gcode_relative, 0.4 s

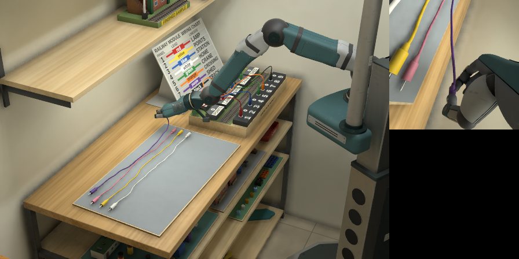R 628 490 890, 83 2 -56, 1 100 5, 1, tips 17 34 106, 19 57 107, 7 44 65. Base. Camera -1200 1541 2102, 71 -47 -52, -55 -84 0

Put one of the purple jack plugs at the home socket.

G91 G1 X14.4 Y-27.1 Z61.0 A12.0 B16.4 C-11.4 S0.0
